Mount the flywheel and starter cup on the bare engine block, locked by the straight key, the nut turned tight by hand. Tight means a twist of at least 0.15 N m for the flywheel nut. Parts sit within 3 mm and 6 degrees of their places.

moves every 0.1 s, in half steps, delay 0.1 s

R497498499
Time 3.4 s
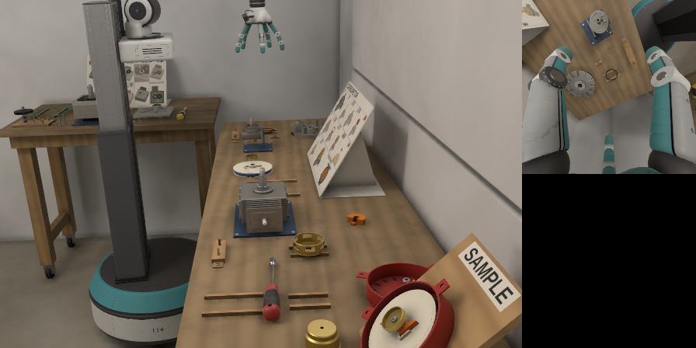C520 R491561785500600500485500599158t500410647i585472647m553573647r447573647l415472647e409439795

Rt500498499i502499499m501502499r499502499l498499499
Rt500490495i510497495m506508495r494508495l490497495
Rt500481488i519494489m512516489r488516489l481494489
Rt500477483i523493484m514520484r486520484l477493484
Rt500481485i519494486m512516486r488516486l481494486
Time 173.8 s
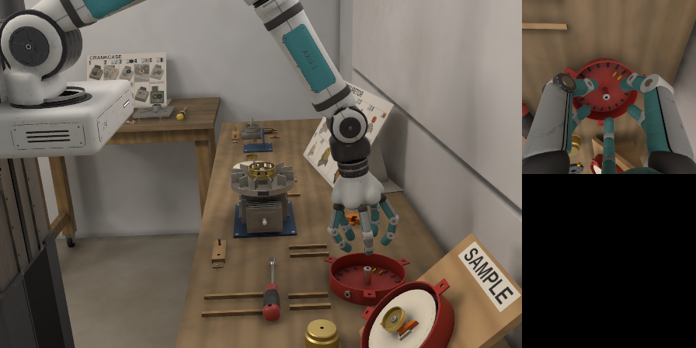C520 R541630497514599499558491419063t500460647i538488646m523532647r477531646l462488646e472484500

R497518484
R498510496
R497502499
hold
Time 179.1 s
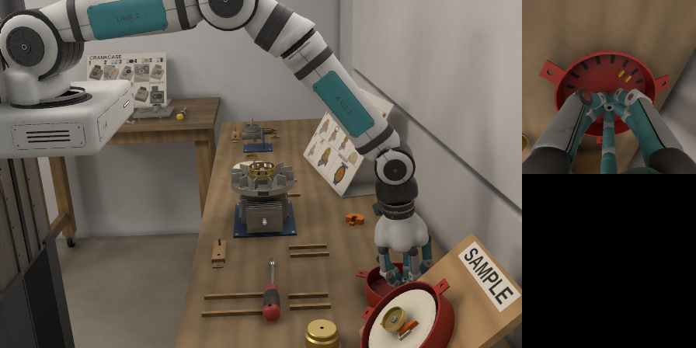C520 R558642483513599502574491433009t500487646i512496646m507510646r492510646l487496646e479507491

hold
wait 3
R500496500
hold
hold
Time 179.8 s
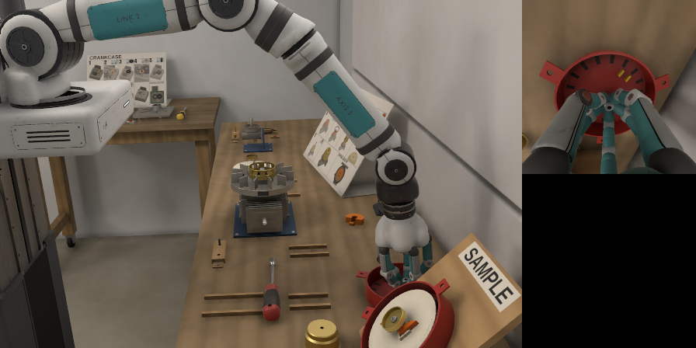C520 R559642483513599502574491433009t500487646i512496646m507510646r492510646l487496646e479507491

hold
Rt500508496i489503494m494491494r508491494l511502494
Rt500499500i499500500m500499500r500499500l501500500
Ri501500500m500501500r500501500l499500500
Rr500500499
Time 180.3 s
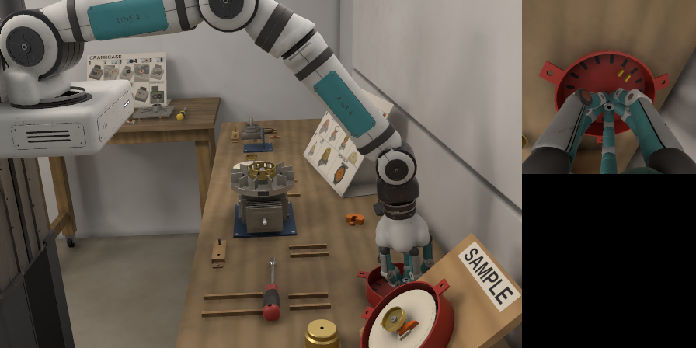C520 R559642483514599502574491433013t500485647i514495647m508512647r491512647l485496647e479507491

R497496499t500500499i500500499m500501499r500500499l500500499
Rt500499499i501500499r500501499l500500499
Rt500495499i504499499m503504499r497504499l496498499
Rt500491500i509497500m506507500r494508500l491497500
Rt500489500i511496500m507509500r493509500l489496500
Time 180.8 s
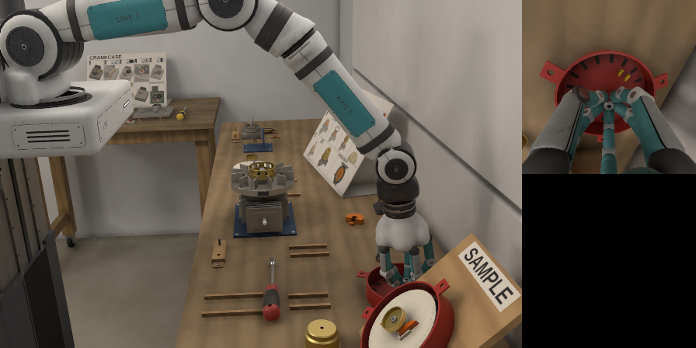C520 R559642483514599502574491433025t500479646i519494646m512516646r488517646l480494646e479507491

Rt500489501i512496501m508510501r493510501l488496501
Rt500489501i511496501m507510501r494509501l489496501
Rt500489501i511496501m507510501r493510501l489496501
Rt500489500i511496500m507510500r493510500l489496500
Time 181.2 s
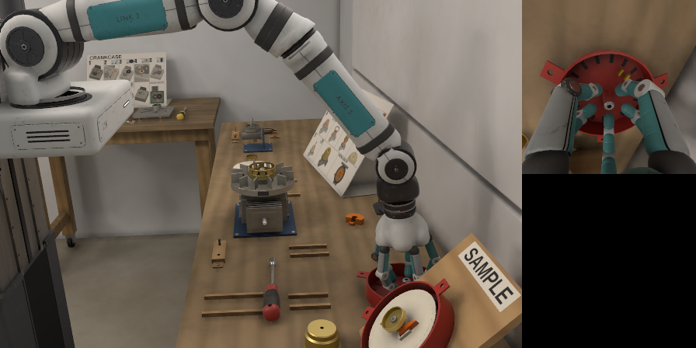C520 R559642483514599502574491433049t500467647i531490647m519526647r481526647l469490647e479507491

Rt500489500i512496500m507510500r493510500l489496500
Rt500489500i512497500m507510500r493510500l489496500
hold
hold
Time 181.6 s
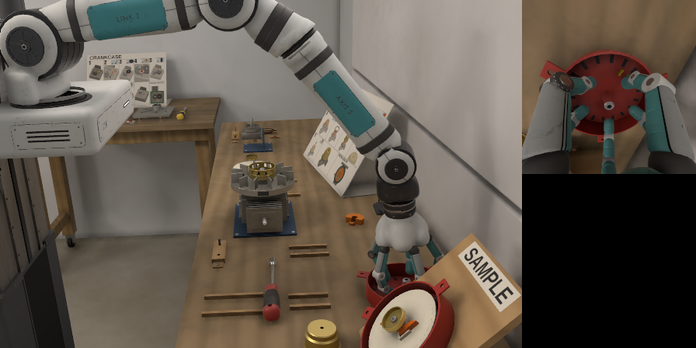C520 R559642483514599502574491433076t500454647i544486647m527537647r473537647l457486647e479507491

hold
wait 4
R497494499
R497486497
R495470498
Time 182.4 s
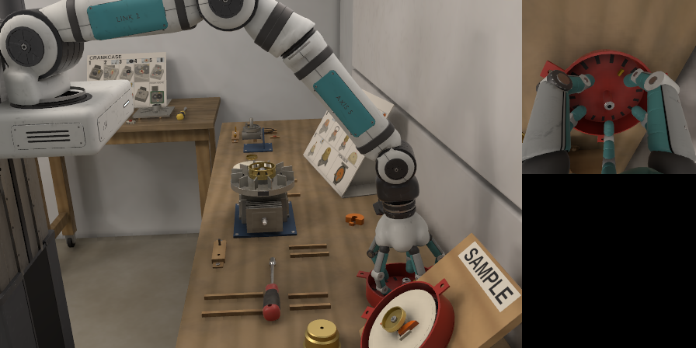C520 R559641483514599502574491433080t500452647i546486647m528539647r472539647l455485647e479506491

R491454500
R487442499
R480436500
R471432504501500497500
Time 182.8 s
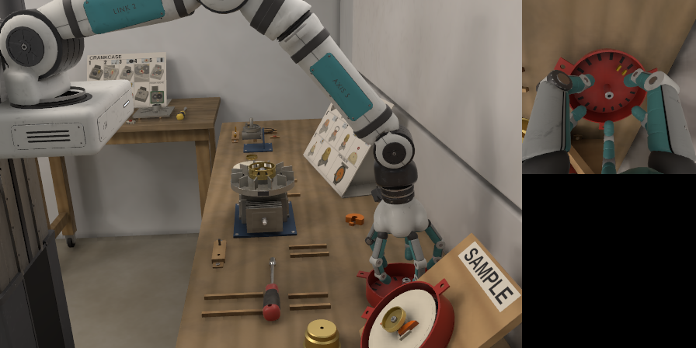C520 R557631483514599502574491433080t500452647i546486647m528539647r472539647l455485647e476494491

R458432510500500496500
R445434514498500496500
R436436518498500496500
R430438521498500496500
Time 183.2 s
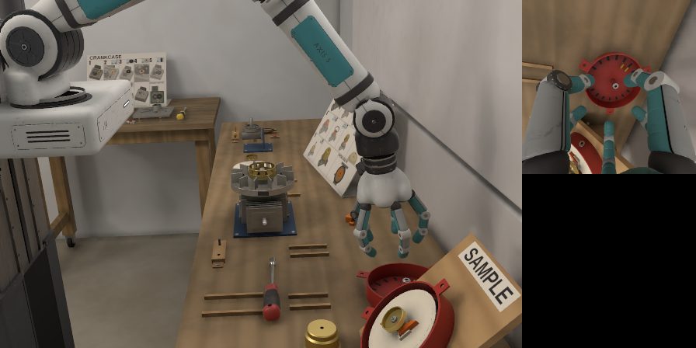C520 R547617486517598501573488433080t500452647i546486647m528539647r472539647l455485647e467476493

R428438521498500495500
R430438521498500495500
R431440518498500496500
R438446517498500496500
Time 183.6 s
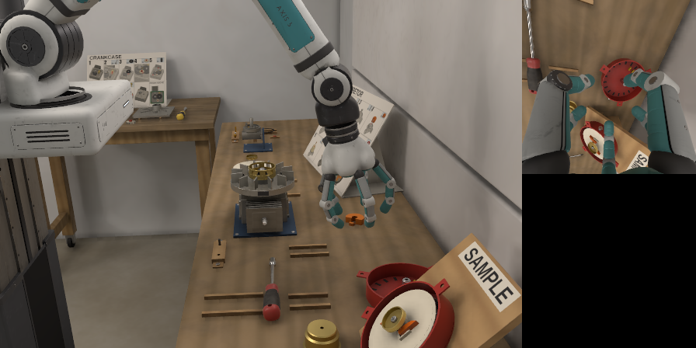C520 R532603491522598500573484433080t500452647i546486647m528539647r472539647l455485647e454459496

R448456515498500496500
R461468511
R474478505500500500500
R486488502
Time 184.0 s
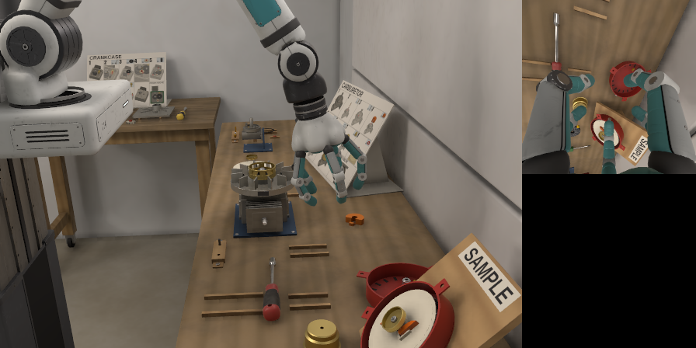C520 R522594494524597498572481434080t500452647i546486647m528539647r472539647l455485647e445452498

hold
R497498499
hold
hold
hold
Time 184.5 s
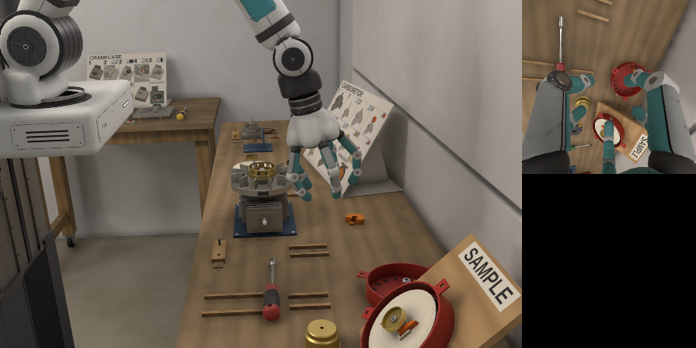C520 R521594494524597499572481434080t500452647i546486647m528539647r472539647l455485647e445451498

hold
hold
R497500497
hold
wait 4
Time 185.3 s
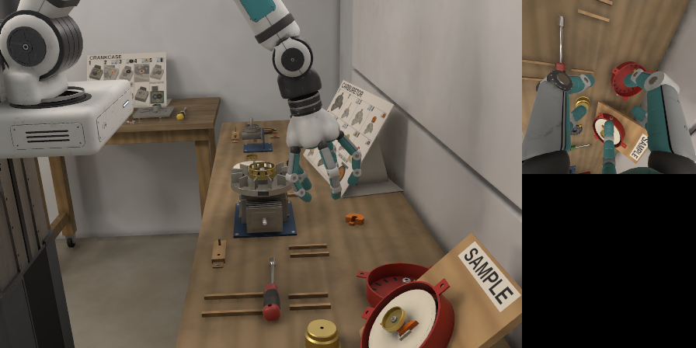C520 R521594494524597499572481434080t500452647i546486647m528539647r472539647l455485647e445451498

hold
hold
hold
hold
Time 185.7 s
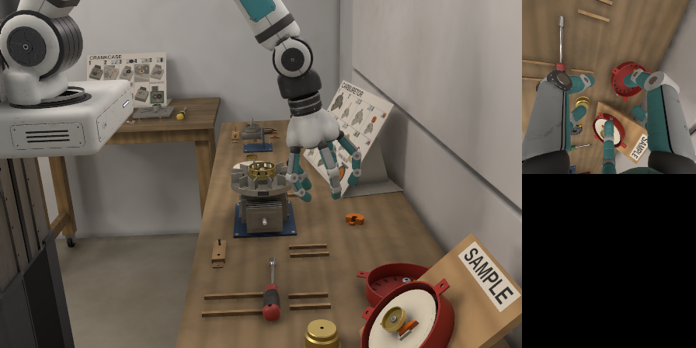C520 R521594494524597499572481434080t500452647i546486647m528539647r472539647l455485647e445451498

done
